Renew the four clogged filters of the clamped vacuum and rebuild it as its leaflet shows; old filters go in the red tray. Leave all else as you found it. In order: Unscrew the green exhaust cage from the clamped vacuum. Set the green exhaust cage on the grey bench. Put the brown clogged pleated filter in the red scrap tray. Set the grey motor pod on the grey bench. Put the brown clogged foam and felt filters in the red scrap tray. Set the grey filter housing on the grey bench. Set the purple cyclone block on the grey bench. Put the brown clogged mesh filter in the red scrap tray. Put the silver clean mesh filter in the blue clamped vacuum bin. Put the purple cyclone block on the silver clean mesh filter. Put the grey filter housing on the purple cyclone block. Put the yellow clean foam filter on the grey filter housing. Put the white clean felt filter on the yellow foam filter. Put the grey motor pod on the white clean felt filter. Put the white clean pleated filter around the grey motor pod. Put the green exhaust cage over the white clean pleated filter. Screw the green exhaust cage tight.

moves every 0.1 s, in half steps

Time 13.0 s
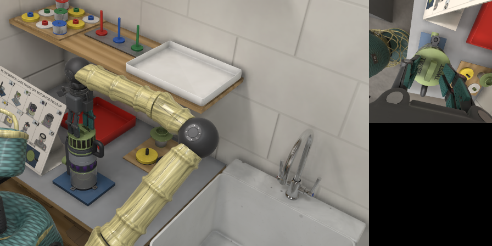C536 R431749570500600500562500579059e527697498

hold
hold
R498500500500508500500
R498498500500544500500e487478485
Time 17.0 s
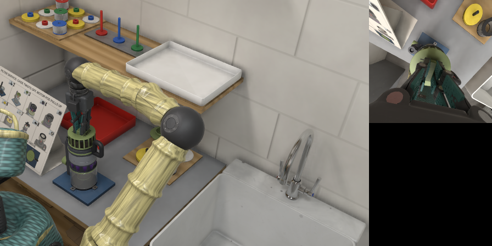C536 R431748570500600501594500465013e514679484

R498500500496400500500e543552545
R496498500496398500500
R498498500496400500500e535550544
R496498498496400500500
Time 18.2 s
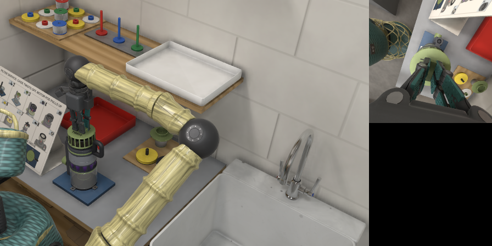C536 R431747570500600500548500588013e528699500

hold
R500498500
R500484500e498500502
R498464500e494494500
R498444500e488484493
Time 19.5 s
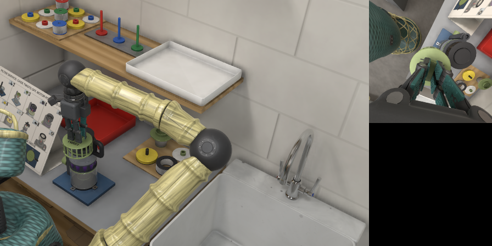C536 R433738545500600501540499592013e537697484

R528588464498490502500e545542489
R530594476498490502500e544548495
R533596484498490500500e540548496
R533596488498490500500e538548496
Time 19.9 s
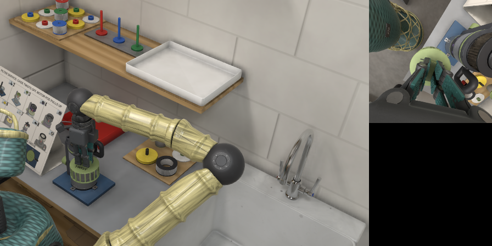C536 R440760537500600500532500595013e547707482

R533594488500490500500e538552496
R535594488500490500500e538554496
R537594490500490500500e538554494
R537594492500492500500e537554492
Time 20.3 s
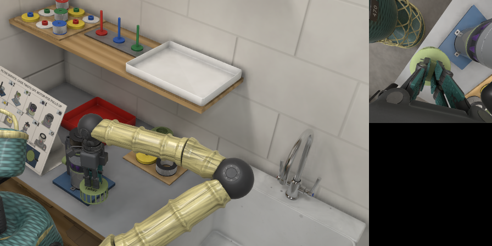C536 R447779535500600500525500597013e555719481

R535590490500492500500e535554492
R527578492500492500500e526546496
R516560495502494500500e514536501
R506538498
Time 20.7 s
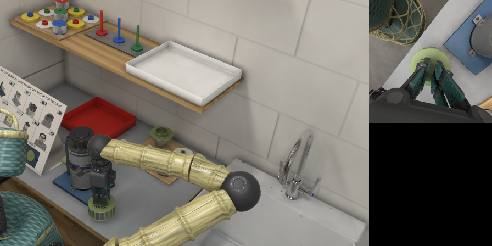C536 R454798533500600500519501598013e561730481

R500518500
R498504500
hold
hold
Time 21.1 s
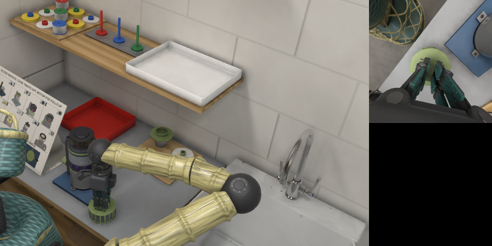C536 R454802533499600501519499598013e562731480

R498502500498500498527
hold
hold
R500500500
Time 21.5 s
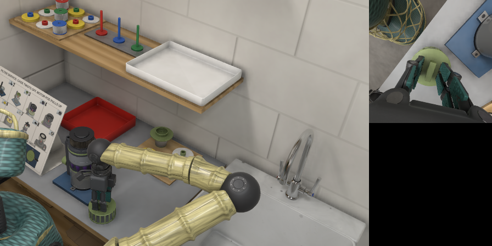C536 R454802533500600500519500598040e561731481

R500490500
R500472500
R504452504
R511434511e501484478
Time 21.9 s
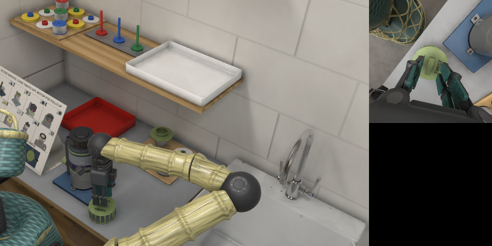C536 R455794534500600500519500598040e561728479

R521420519e504486474
R532412528500502500500e504486470
R536414536500502500506e499484478
R529420546e492482496
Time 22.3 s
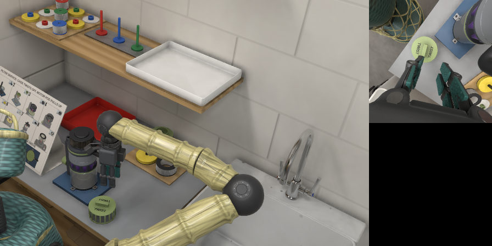C536 R461778539499600501520500598041e562725473

R511430557498502498519e481474519
R486438565e465466542
R462442566500502498517e452460557
R444442561e444454561
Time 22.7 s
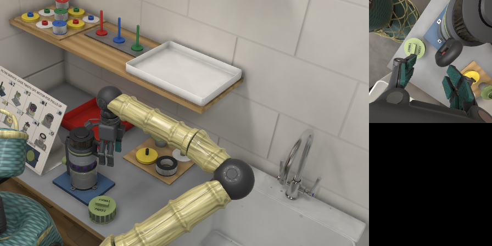C536 R458762554500600499521501598075e555718481

R435442552502502500518e440452558
R433444544e441454550
R429454540502502500520e439460550
R421472541e434466558
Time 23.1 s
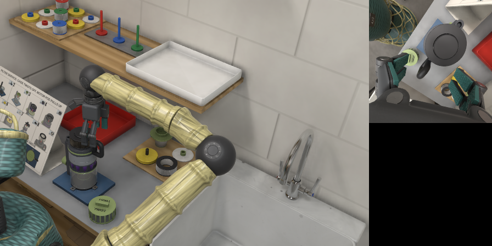C536 R442750564500600500522500597106e541708493

R425494540e440476556
R440512530e455488545
R465518518e474498528
R488514507
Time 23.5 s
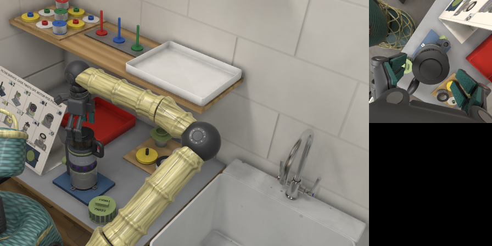C536 R431752570500600500522500597106e531704503

R498510502
hold
hold
hold
hold
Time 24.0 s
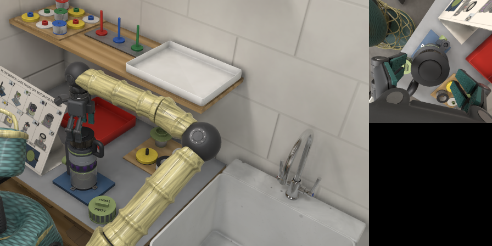C536 R431753570500600500522500597106e531705504

R500518500500500500497
R500536500
R502540500
R500532500e507516508
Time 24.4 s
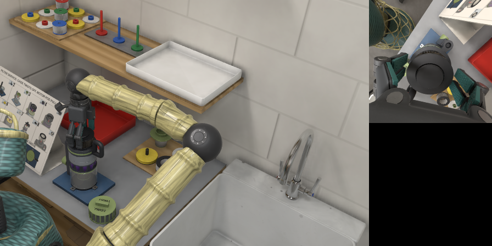C536 R431759570500600500522500597103e532706504

R500516500
R500506500
hold
R498500498500500500478
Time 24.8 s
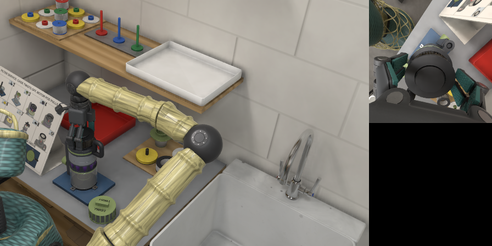C536 R431762570500600500522500597103e532708505

R500500500
hold
hold
R500496500
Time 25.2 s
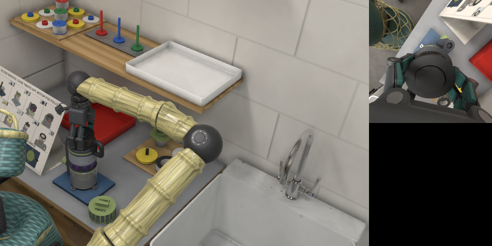C536 R431762570500600500522500597084e532708505

R498482500
R498462500
R498440500e489480491
R498428506e484480495
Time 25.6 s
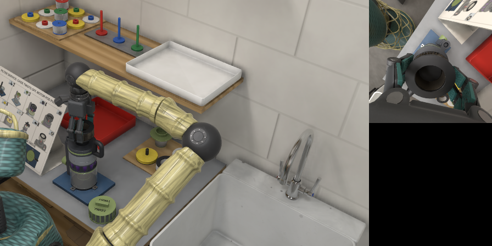C536 R431751570500600500522500597084e531705504

R492450538500490500500e473492520
R483482573500478498500e463508550
R480510597498472498500e456520567
R478526599500470500500e458530570
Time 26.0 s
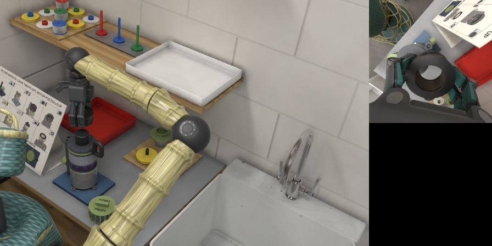C536 R428748586500600499506501600084e524706513

R481548587502470500500e470540564
R486572571502470500500e483546555
R493590554502470500500e495552546
R499600542502470500500e506560538
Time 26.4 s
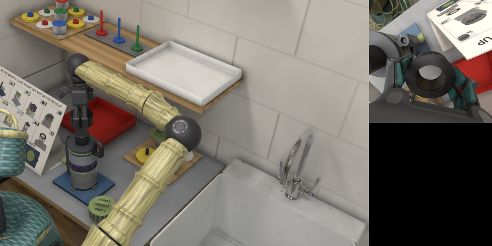C536 R426762600500600499486501599084e519716525

R508604537502468500500e512562533
R514602539500468500500e514564531
R517588553500470502500
R518572569500470500500
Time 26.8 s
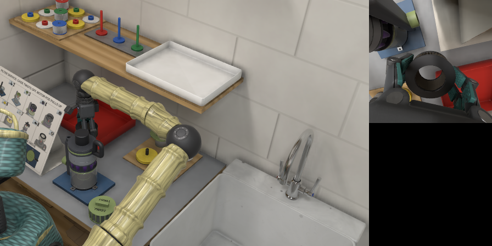C536 R429785612500600499460501592084e520729533

R517554587502470500500e478546539
R516540599502470500500e469548542
R518534603502470500500e461544544
R516532603502470500500e455538541
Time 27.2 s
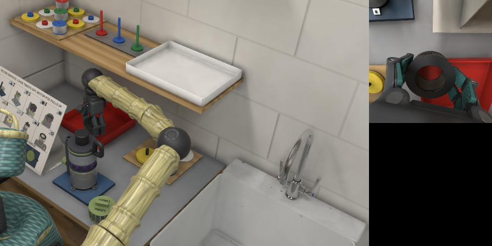C536 R433794633499600499440501580084e513740543

R516532603502468500500e447538543
R516534605502468498500e441540542
R518534605504470498500e437542542
R516534603504470500500e429540542
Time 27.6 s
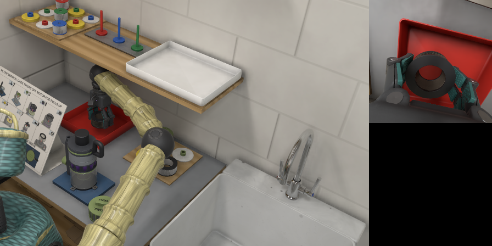C536 R436801654500600499424501565084e500749553

R516536599504470500500e419540543
R514536593504472498500e413540539
R510534573504478498500e424538531
R507534551502484498500
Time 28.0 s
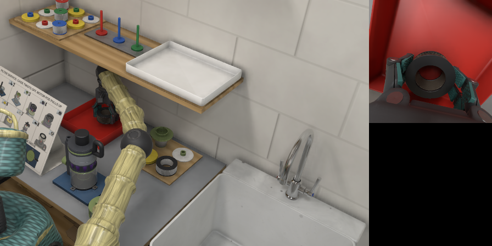C536 R440810674499600499412500547084e481759561

R504524528502490498500
R501514510
hold
R500500500
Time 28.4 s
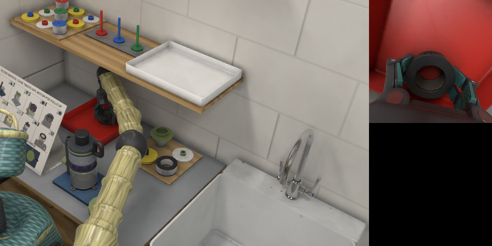C536 R441813677500600500410500544084e477761563

hold
hold
R500498498500500500520
hold
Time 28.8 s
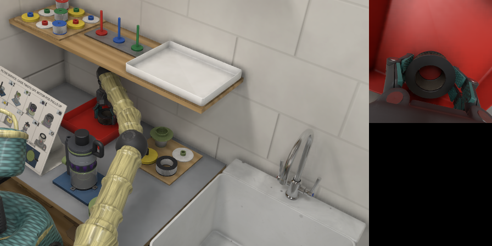C536 R440813677500600500410500544088e477761563

hold
hold
R500498500
R500490500
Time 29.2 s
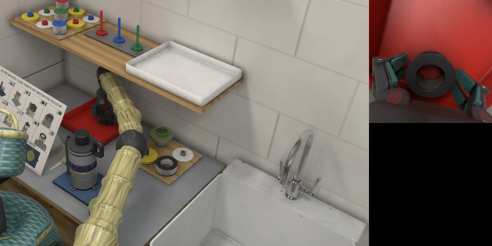C536 R441813677500600500410500544104e477761563

R498480500
R498468500
R498460494500502500500
R494464470500510500500
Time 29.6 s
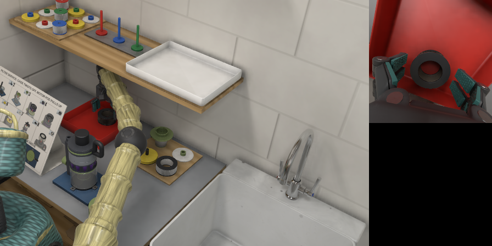C536 R440806676500600500411500546104e476758562

R492472441500518500500e578470473
R491476419500524500500e596470464
R488478407500528500500e595468460
R484476399500528502500e585464461
